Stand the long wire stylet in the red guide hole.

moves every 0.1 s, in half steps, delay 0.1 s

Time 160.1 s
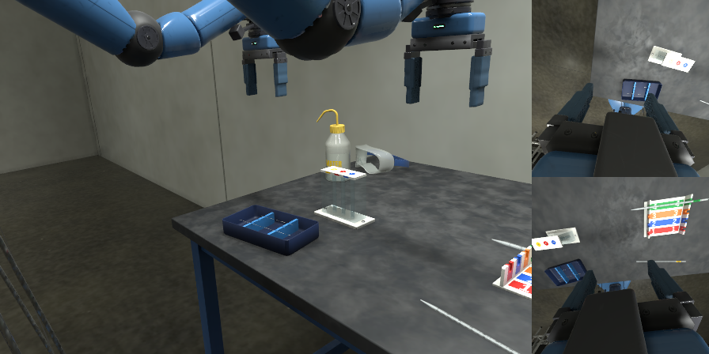C517 R570524418500600500566500425094e513489368 L499524500500600500566500425094e442489450

hold
R488504504504506499500
R472512509509514498500
R455522514511522501500 L499498498
R442528520512528509488
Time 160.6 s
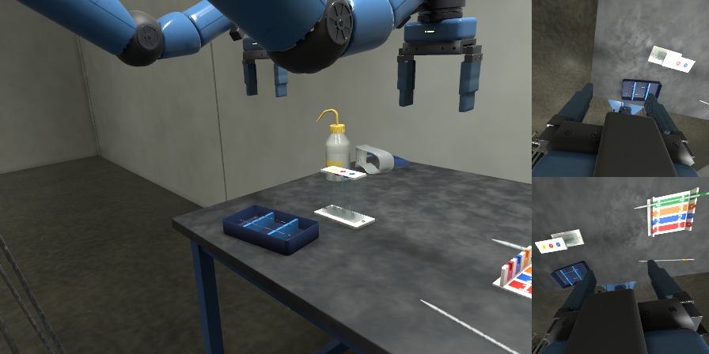C517 R565527421500600506558504419094e509495367 L500524500500600500566500425094e442489450

R435532520511532514500
R433534521508532517476
R433534518505532519500
R435534517501532522477
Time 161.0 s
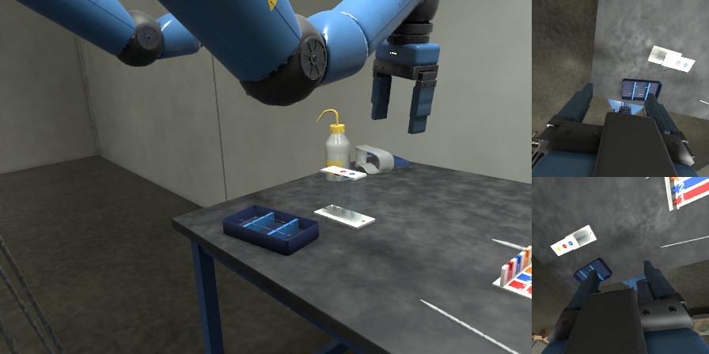C517 R550534425491599513535515407070e502502364 L499524500500600500566500425094e442489450

R435536517500530523500
R437536516498530524487
R436536519499530521500
R435540520503532518488
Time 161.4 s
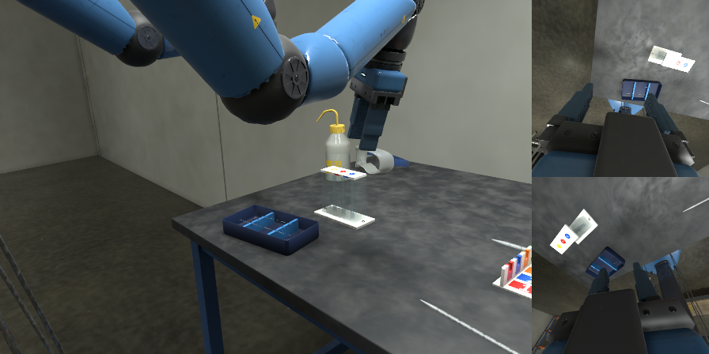C517 R536542429477596515509518402045e497506363 L499524500500600500566500425094e442489450

R436540519505534516500
R436540519505534516487
R439542519507534515500
R440544521507534515495
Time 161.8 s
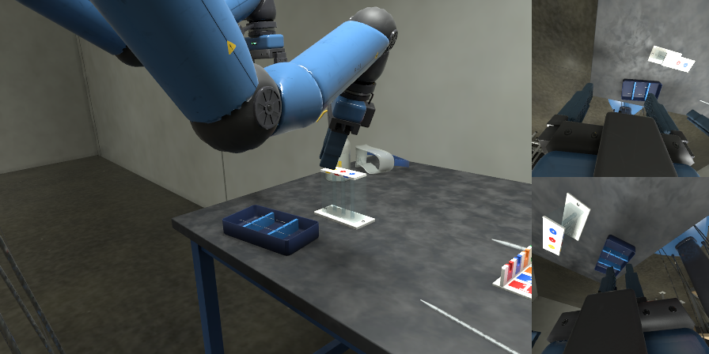C517 R522552433471592526481521404020e489513358 L499524500500600500566500425094e442489450

R442546520505534516500
R445548520505532516500
R447550520507532515500
R449552519505534514500
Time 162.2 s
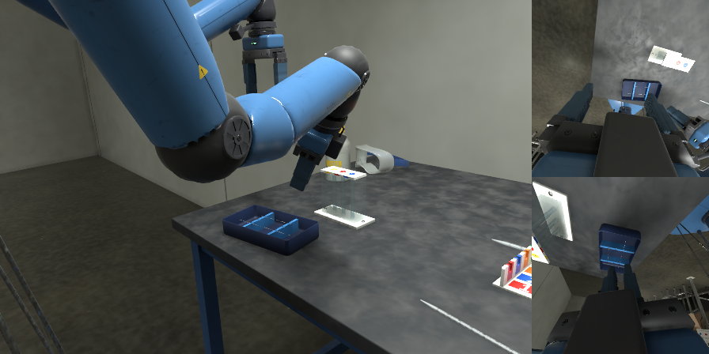C517 R509563438468587537455520413015e481519352 L499524500500600500566500425094e442489450

R458556517505534514500
R469560516507532515500
R484556512504524512500
R499544508
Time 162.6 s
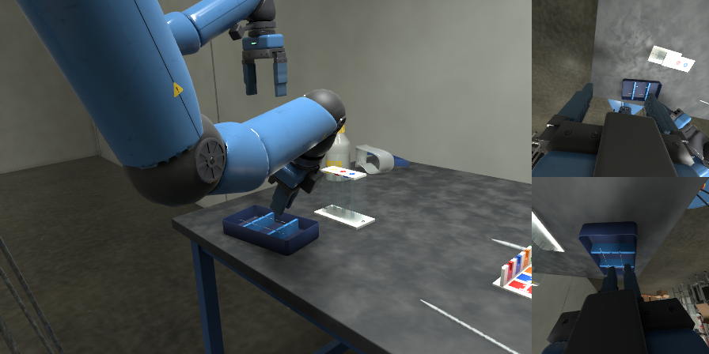C517 R502575442469583547434517427015e476521348 L499524500500600500566500425094e442489450

R504530505
R504518502
R503510500
hold
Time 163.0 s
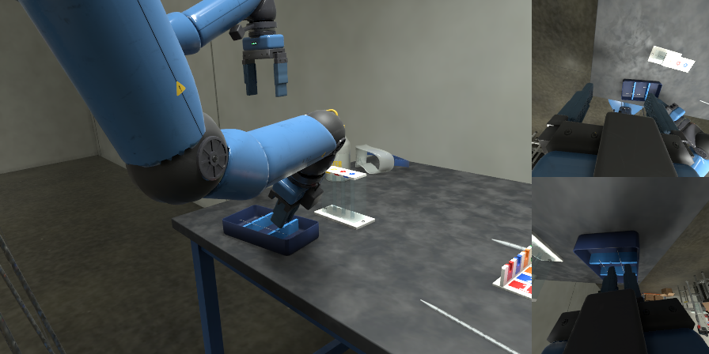C517 R503581442469583547433517427015e477521349 L500524500500600500566500425094e442489450

hold
hold
R500502500
R498510501
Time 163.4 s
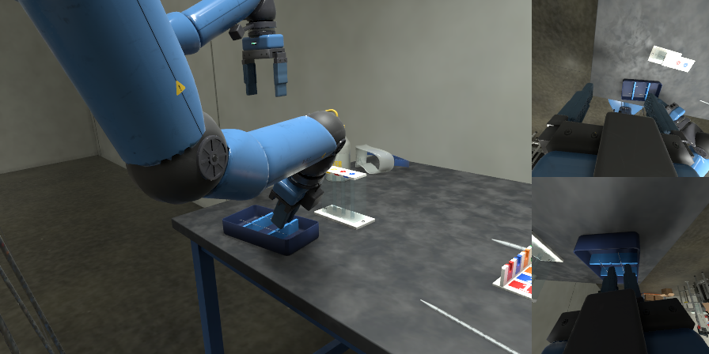C517 R503581442470583547433517427015e477521349 L499524500500600500566500425094e442489450

R500518503
R502524503
R504528502
R504524502
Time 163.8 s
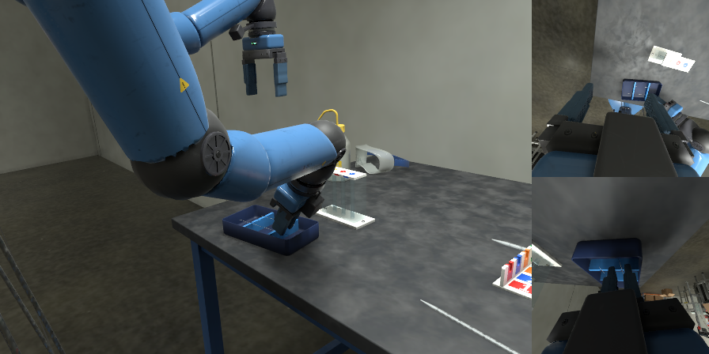C517 R503586443469583547434517427015e478520350 L499524500500600500566500425094e442489450

R502518503
R501512502
R500506500
hold
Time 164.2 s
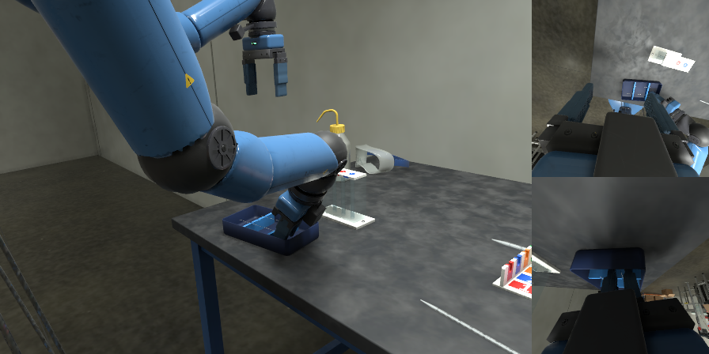C517 R504589444469583547433517427015e479519352 L499524500500600500566500425094e442489450

hold
R500500500500502500484
hold
hold
hold
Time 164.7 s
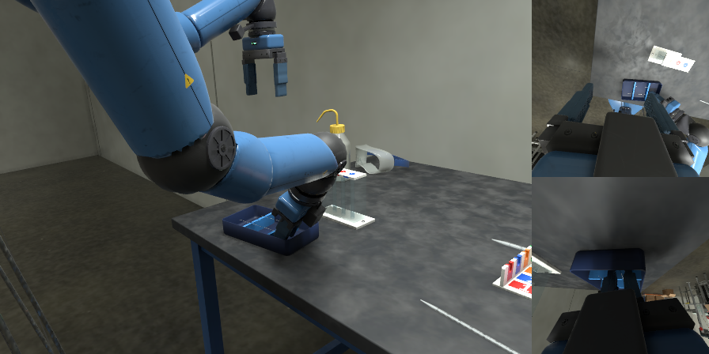C517 R504589444470583548433517428013e479519352 L499524500500600500566500425094e442489450

hold
R499500498
R499494498
R499484498
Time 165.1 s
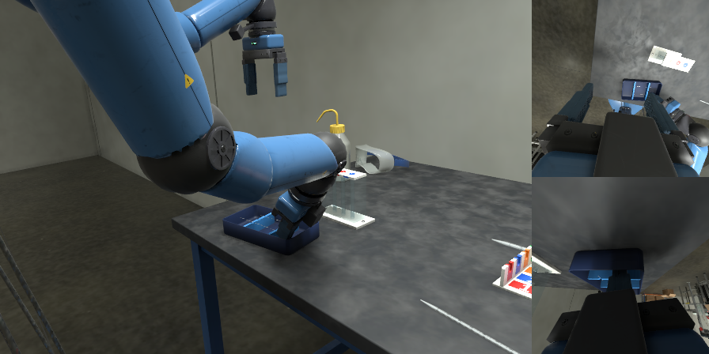C517 R504589444470583548433517428000e478520351 L499524500500600500566500425094e442489450

R500474500
R500468500
R500470500
R500476500
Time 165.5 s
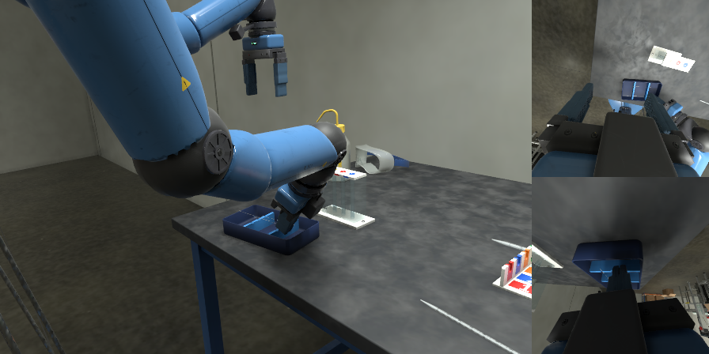C517 R504583444470583548433517428000e478520350 L499524500500600500566500425094e442489450

R500484500
R500492500
hold
hold
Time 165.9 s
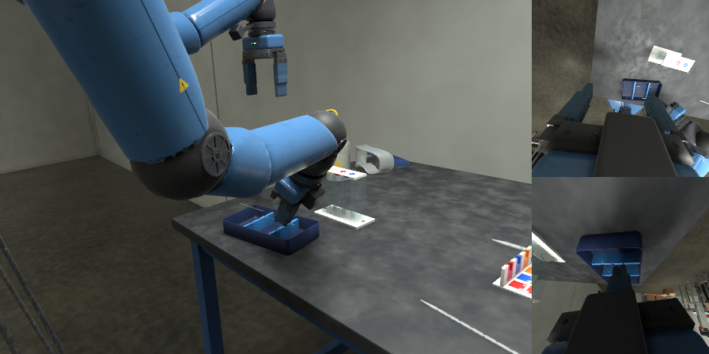C517 R504580444470583548433517428000e477520350 L499524500500600500566500425094e442489450

R500486500500494490500
R500472500499490483500
R500460500497486477500
R501452502496484472500
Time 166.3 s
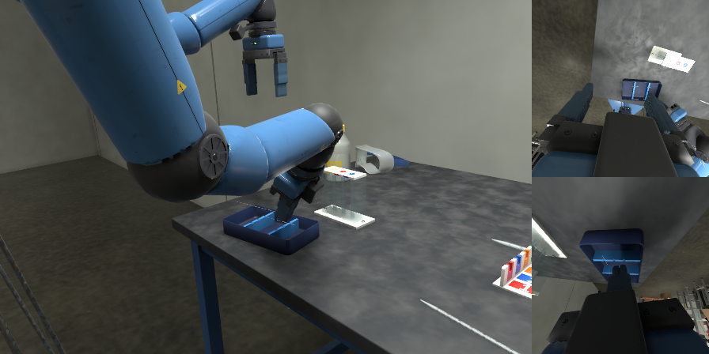C517 R504576443475585546438522424000e476521349 L499524500500600500566500425094e442489450

R504448502497482470500
R505450504497482470500
R508450507497482470500
R509450508497482470500
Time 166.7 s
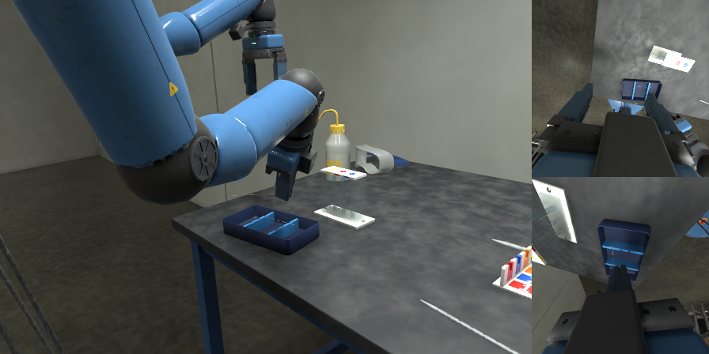C517 R505565444490590541456533417000e473521350 L499524500500600500566500425094e442489450

R510450507497482470500
R512450509497482470500
R514450512497484470500
R515452513497484470500
